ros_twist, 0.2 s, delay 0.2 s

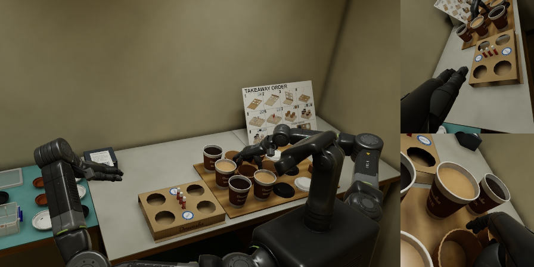R 542 -246 59, 0 0 -100, 80 60 0, 96, tips 15 -11 123, 24 104 125, 6 105 125, -10 41 66, -22 39 60. L 502 398 220, 0 0 -100, -43 90 0, 30, tips 56 -104 75, 26 -143 96, 4 -153 102, -18 -145 97, -40 -123 85. Base. Camera -311 611 933, 70 -49 -51, -54 -84 7

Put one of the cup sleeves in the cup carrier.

right_twist: {linear: {x: -0.003, y: 0.000, z: -0.003}, angular: {x: 0.00, y: 0.00, z: 0.00}}
right_gripper: {position: 0.096}
right_thumb: {thumb_x: 0.000, thumb_y: 0.018, thumb_z: 0.003}
right_index: {index_x: 0.000, index_y: -0.009, index_z: 0.002}
right_middle: {middle_x: 0.000, middle_y: -0.011, middle_z: 0.004}
right_ring: {ring_x: 0.000, ring_y: 0.000, ring_z: 0.000}
right_little: {little_x: 0.000, little_y: 0.000, little_z: 0.000}
left_twist: {linear: {x: 0.000, y: 0.000, z: 0.000}, angular: {x: 0.00, y: 0.00, z: 0.00}}
left_gripper: {position: 0.029}
left_thumb: {thumb_x: 0.000, thumb_y: 0.000, thumb_z: 0.000}
left_index: {index_x: 0.000, index_y: 0.000, index_z: 0.000}
left_middle: {middle_x: 0.000, middle_y: 0.000, middle_z: 0.000}
left_ring: {ring_x: 0.000, ring_y: 0.000, ring_z: 0.000}
left_little: {little_x: 0.000, little_y: 0.000, little_z: 0.000}
cmd_vel: {linear: {x: 0.000, y: 0.000}, angular: {z: 0.00}}
